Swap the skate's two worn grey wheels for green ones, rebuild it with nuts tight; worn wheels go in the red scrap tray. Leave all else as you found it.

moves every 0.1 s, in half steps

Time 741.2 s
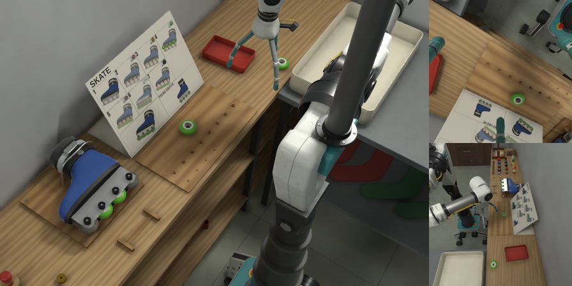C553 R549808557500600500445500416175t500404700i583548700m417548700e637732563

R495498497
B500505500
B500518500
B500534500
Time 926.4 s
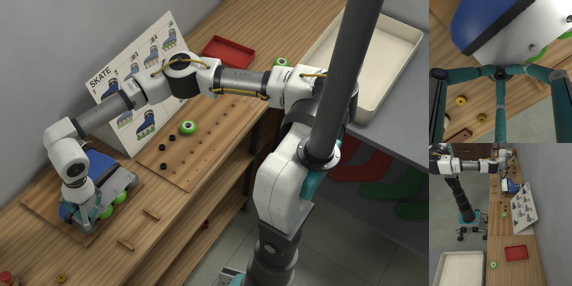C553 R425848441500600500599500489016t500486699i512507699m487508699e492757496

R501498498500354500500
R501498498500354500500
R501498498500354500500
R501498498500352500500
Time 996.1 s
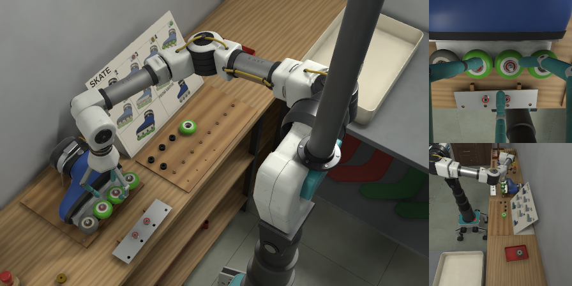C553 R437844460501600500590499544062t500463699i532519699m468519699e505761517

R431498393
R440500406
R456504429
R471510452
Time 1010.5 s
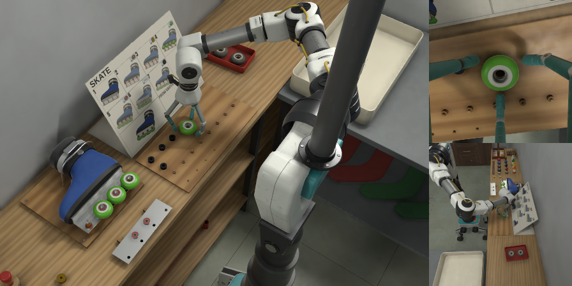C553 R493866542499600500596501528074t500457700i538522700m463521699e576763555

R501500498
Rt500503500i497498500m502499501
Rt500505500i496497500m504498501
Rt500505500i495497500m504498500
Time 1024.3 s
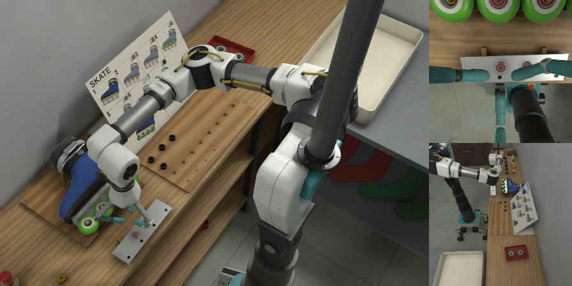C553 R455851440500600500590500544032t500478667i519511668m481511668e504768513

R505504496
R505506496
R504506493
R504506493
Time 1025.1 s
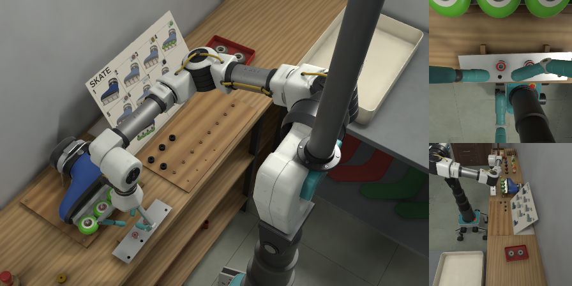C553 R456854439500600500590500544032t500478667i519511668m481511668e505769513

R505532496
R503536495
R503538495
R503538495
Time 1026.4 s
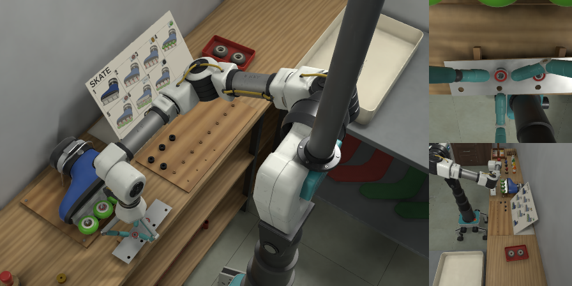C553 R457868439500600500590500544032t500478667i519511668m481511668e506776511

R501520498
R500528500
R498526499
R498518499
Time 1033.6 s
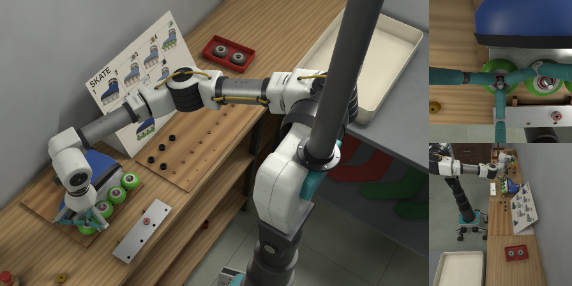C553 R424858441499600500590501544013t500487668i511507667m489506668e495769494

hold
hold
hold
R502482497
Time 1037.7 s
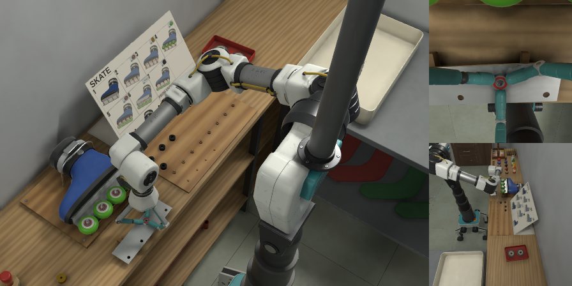C553 R465873451500600500590500543016t500485666i513507667m487507667e514777521

R501482498
R501464498
R499438497t500502499i496498498
R498420499t500503499
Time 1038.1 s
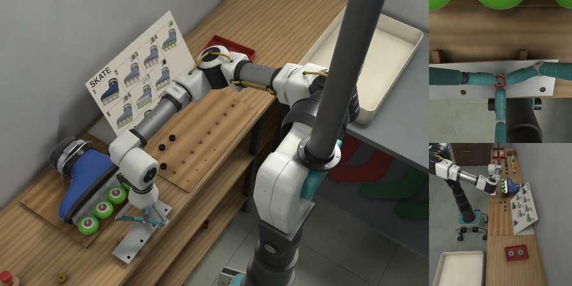C553 R465868451500600500590500543015t500486666i512507666m488507667e514775522

R492404516
R480402541
R461428580t500502499i498499499m502499499
R448462606
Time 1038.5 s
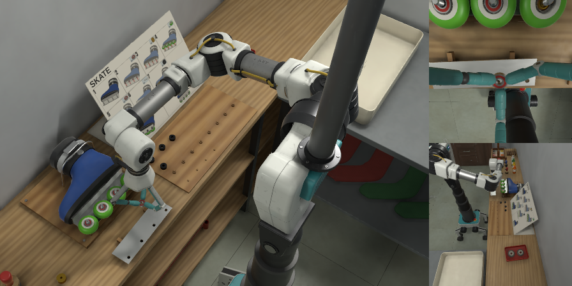C553 R462852457500600500590500543015t500486666i512507666m488507667e515766527

R442488619
R446498610
R459506583502498501500
R475514553
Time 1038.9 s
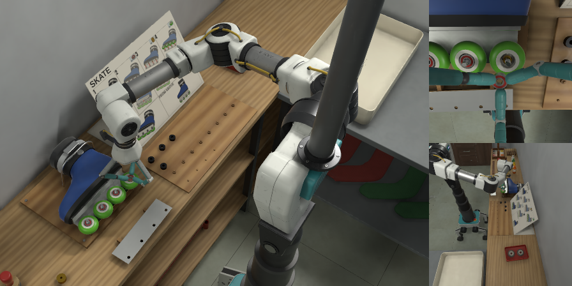C553 R452851476500600500590500543015t500486666i512507666m488507667e519763532

R488512523
hold
hold
hold
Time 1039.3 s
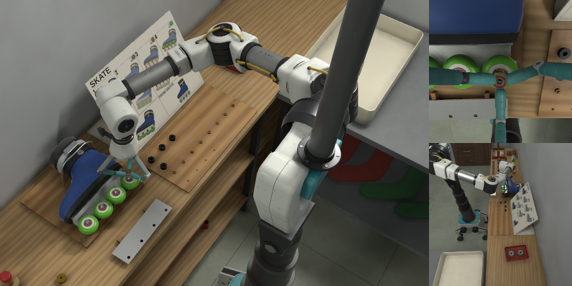C553 R450853480500600500590500544015t500486666i512507666m488507667e520764532

hold
hold
R500498496
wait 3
R502504497
R502510497498500499500
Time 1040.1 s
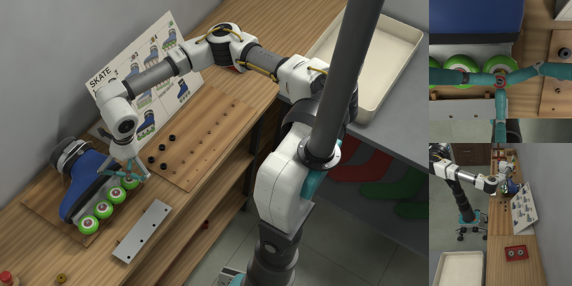C553 R450853479500600501590500544015t500486666i512507666m488507667e520764532

R502516497
R501516498
R501516498
R499516497m502498500
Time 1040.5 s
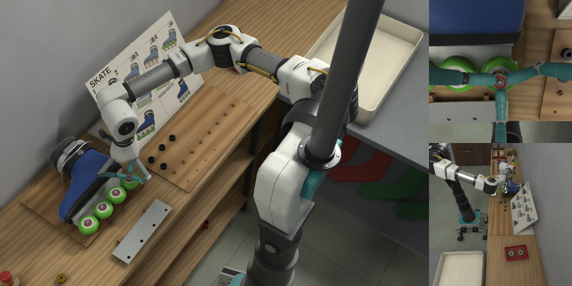C553 R451856480500600500590500544015t500487666i512507666m488508667e520766532

hold
R500506496i497498499m502497499
hold
hold
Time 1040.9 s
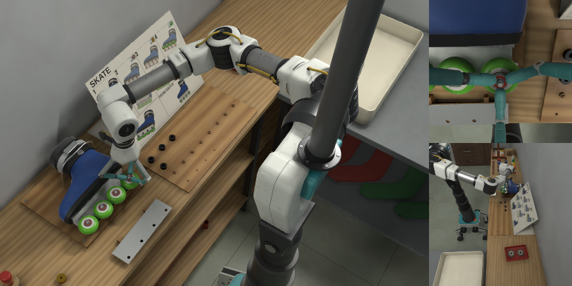C553 R451858479500600500590500544015t500487666i513507667m488507667e520766532

R499498497i497499499m502499498
Ri498499500m502499499
Rt500501500i499500500m501500500
Rt500499500i501500500m499500500
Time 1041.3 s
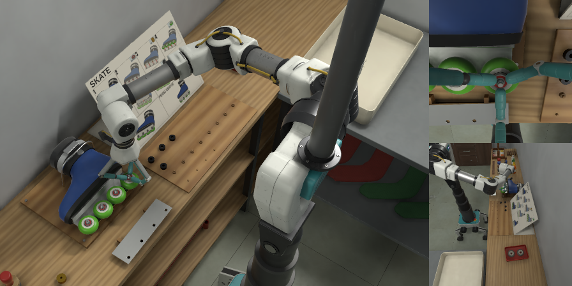C553 R451858479500600500590500544015t500488666i513507667m488507667e520766532

Rt500498500i501501499m498500500
Rt500497500i502501500m498501500
Rt500494500i504503500m495503500
Rt500495501
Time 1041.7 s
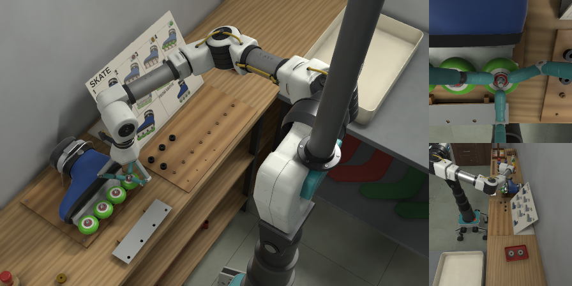C553 R450858479500600500590500544024t500482666i516509667m484509667e520766532

Rt500496501m497502500
hold
R501492498t500499501i501500501
R501486498t500502501i498499501m502499501
Rt500504500i496498500m504498500
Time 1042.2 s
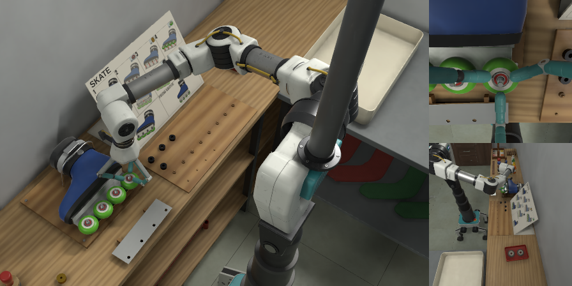C553 R450857480500600500590500544027t500480668i517510668m483510667e520766532

R500492496t500505500i496497500m504498500
Rt500505500i496497500m505498500
Rt500502499i498498499m503498499
Rt500502500i498499500m501499500
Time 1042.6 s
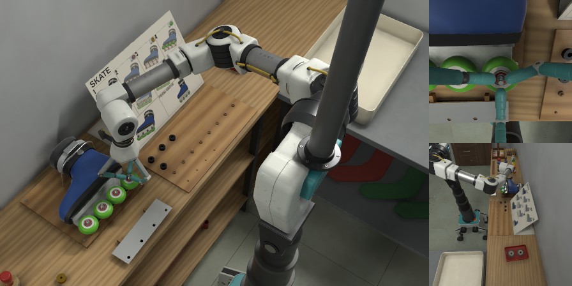C553 R450856479500600500590500544015t500486667i512507667m488507667e520766532

R501498498t500502499i498499499m502499499
R501502498t500504498i495498498m504498498
R501506498t500500501i500500501m500500501
R501508498
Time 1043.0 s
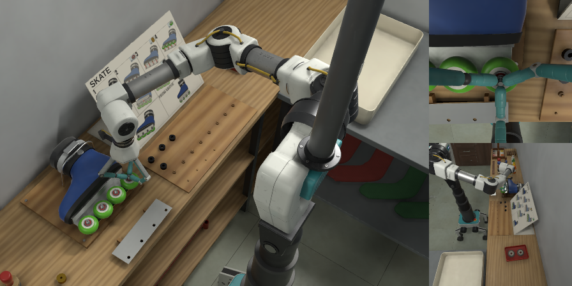C553 R451857480500600500590500544010t500488667i510506667m490506667e520766532

R499506497m498501501
R500506496i501501500
R500506496
hold
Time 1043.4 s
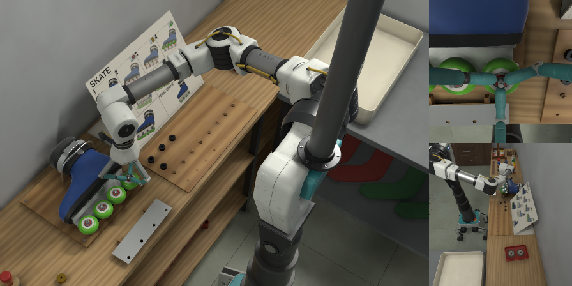C553 R450858479500600500590500544013t500487668i511507668m489506667e520767531

R501502498
hold
R501500498
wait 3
R501480498
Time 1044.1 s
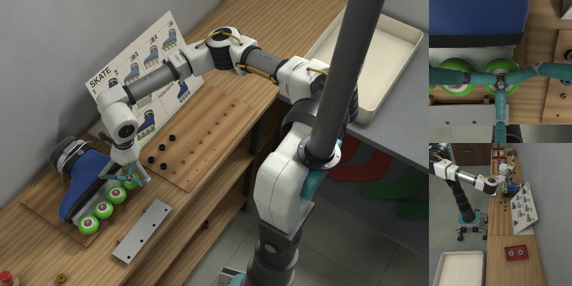C553 R450859479500600500590500544013t500487668i511507668m489506667e520767531

R501458498t500499500
R500424493
R502406478
R505418438t500501500
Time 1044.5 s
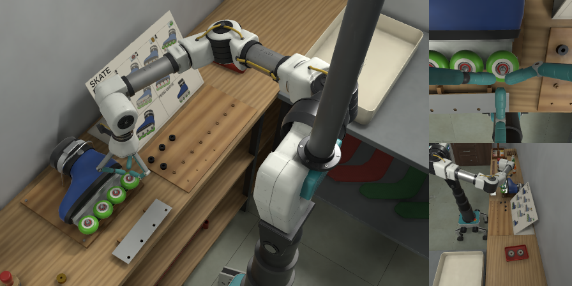C553 R451846478500600500590500544014t500486668i511507668m489506667e520762533

R509446396
R509474368
R509490368
R508496393500502500500
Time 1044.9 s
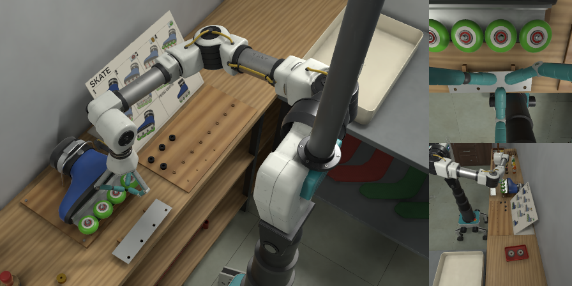C553 R452842457500600500590500544013t500488668i511507668m489506667e511760525

R507498422
R504498458
hold
hold
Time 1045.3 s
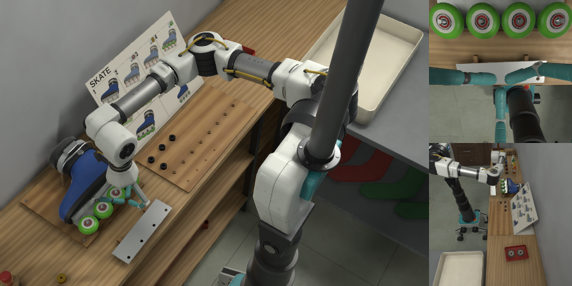C553 R453842450500600500590500543013t500488668i511507668m489506667e507761520

hold
hold
hold
Rt500496504i503501504m497501504
Rt500479519i517509519m483510519
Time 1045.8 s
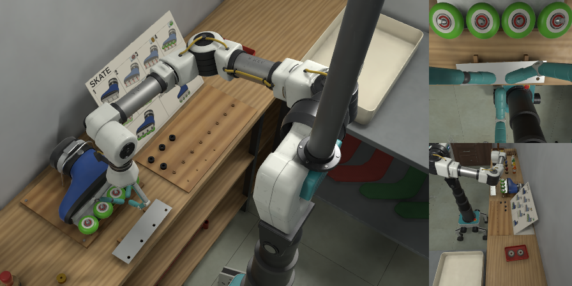C553 R453842450500600500590500543018t500484671i513508671m487507671e507761520

Rt500449530i543525531m457525531
Rt500432524i554531525m446531525
Rt500446510i545526511m455526511
hold
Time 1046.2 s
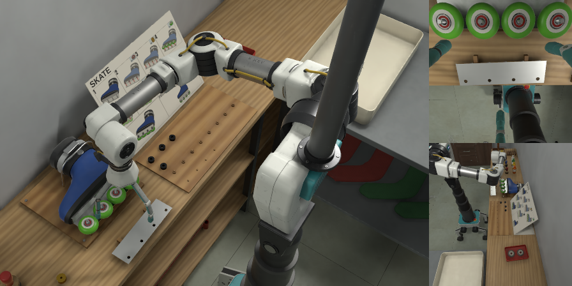C553 R453842450500600500590500543162t500409700i574543701m426543701e507761520

Rt500491499i512507499m489506499
Rt500497499i507504498m493504499
Ri505503499
Rt500505500i496498500m505497500
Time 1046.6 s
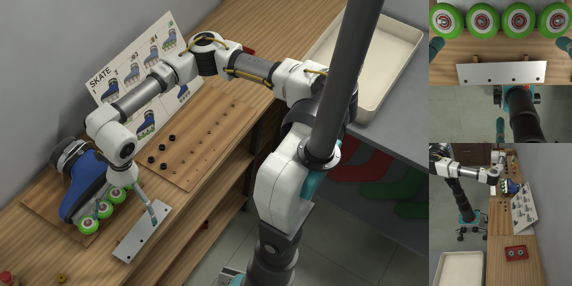C553 R453842450500600500590500543175t500404699i583548700m417548700e507761520

R503500495502500501500t500511500i490494500m510494500
R504502493502500504500t500512500i490495500m509495500
R507504492504498505500t500511499i491495499m509495499
R506504494504498505500t500512500i491495500m509495500
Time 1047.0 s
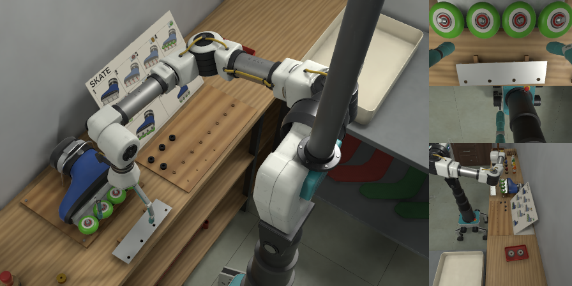C553 R453842449498600501590501544146t500421699i569540700m432539700e507761520

R509504493504500505500t500512500i491494500m509495500
R507504492503500507500t500513500i490494500m510494500
R509504493503500507500t500512500i490494500m510495500
R509504493503500507500t500512500i490494500m510495500
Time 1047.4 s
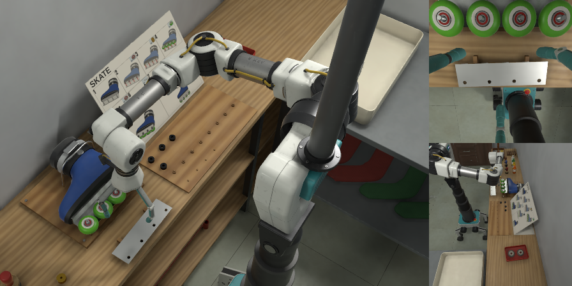C553 R454843449494600503590504544115t500438699i556532700m444532700e507761520

R509504493506500506500t500513500i490494500m510494500
R508504491506500506500t500512500i490494500m510494500
R509504489505500508500t500512500i490494500m510494500
R510506492505500508500t500512500i490494500m510494500
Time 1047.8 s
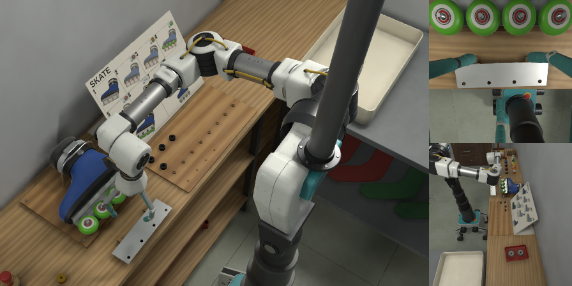C553 R455844448490599506590506544084t500454699i543525700m457525700e507761520

R510508492505498508500t500512500i490494500m510494500
R510508492505498508500t500512500i489494500m510494500
R511506490505500508500t500512500i489494500m511494500
R511506490507500509500t500512500i489494500m511494500
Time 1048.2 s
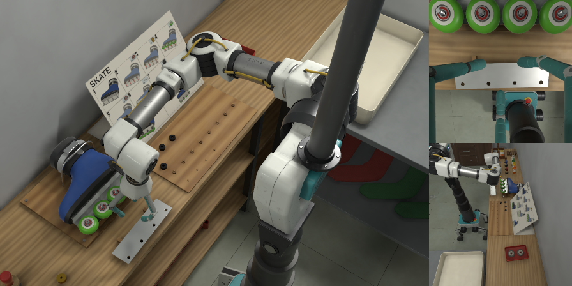C553 R457846447486599508589509545052t500471699i529517700m470517700e507762520

R511506490507500509500t500505500i489494500m511494500
R511508490507500509500t500505500i495497500m505497500
R511508490507500509500i495497500m505497500
R511508490507500509500t500503499i496498499m504498499
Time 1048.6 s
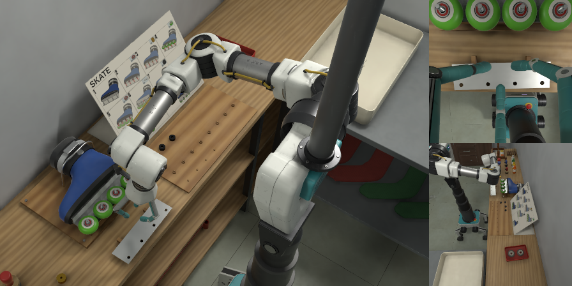C553 R458847446480597512588512545034t500477699i521512700m479512700e506762519

R511506490507498509500t500507498i490494497m510494497
R512508491507498509500t500501500i498499499m502499499
R512508491507500509500t500504500i495497499m505497499
R512508491507500509500t500497502i504503502m496502502
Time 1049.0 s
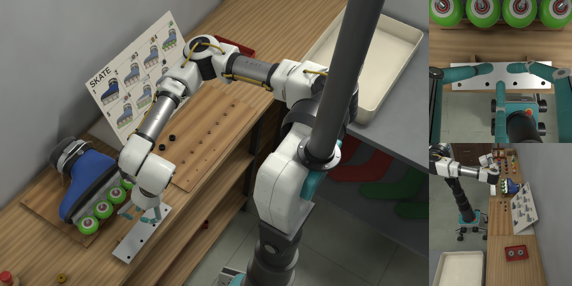C553 R460849445475596515587515546022t500482699i514508698m485509698e505762517

R511508490507500509500t500497501
R511508490507500509500
R512508488505500510500
R511508490505500510500i501500500
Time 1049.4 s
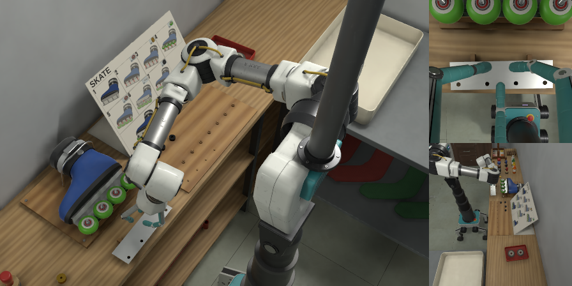C553 R461850444470594519586519547031t500478700i518511700m482511700e504763515

R512508491507498509500
R512508491507498509500
R511508490507500509500
R511508490507500509500
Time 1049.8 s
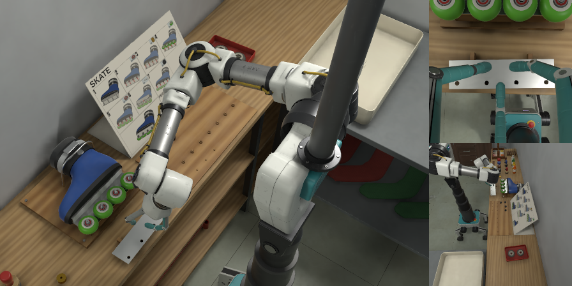C553 R463852443465591522585522548031t500478700i519511700m482511700e503764513

R511508490507500509500
R511508490507500509500
R511508490507500509500
R511508490507500509500
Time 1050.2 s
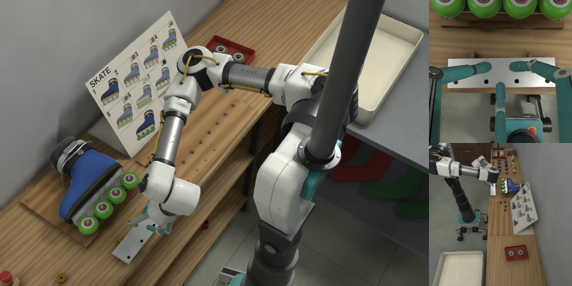C553 R464853442460588525584524549031t500478700i519511700m482511700e502766510

R511508493505500508500
R510506492505500508500
R510506492505500508500
R510506492508498507500
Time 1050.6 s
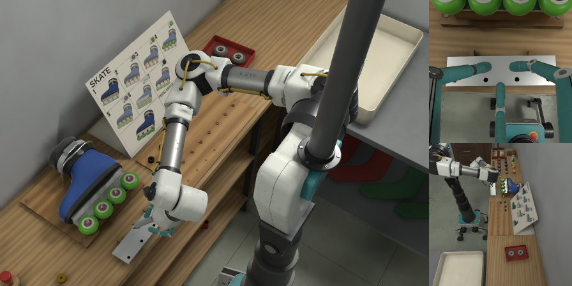C553 R466855441456586527583527550031t500478700i519511700m482511700e501767508

R510506492506498506500
R509506493506500506500e491500483
R508506491505500508500e488494481
R507506492505500508500e483486478
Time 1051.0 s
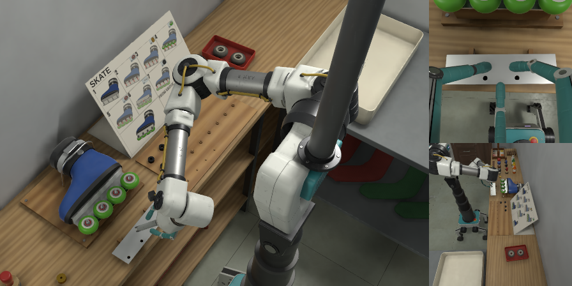C553 R467856441452583530581529551031t500478700i519511700m482511700e499768504

R507506492503500507500e483482478
R506504494504500505500
R508504495504500505500
R506504494504500505500
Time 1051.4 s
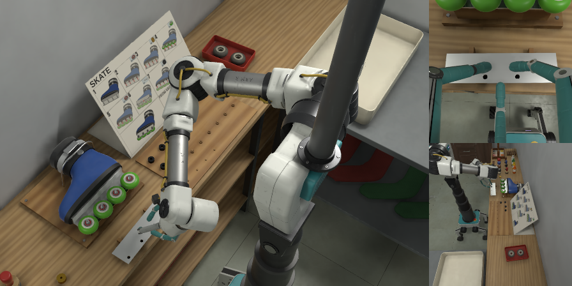C553 R468857440449580531580530552031t500478700i519511700m482511700e497766501

R507504492504500505500
hold
R505502496
R501500498
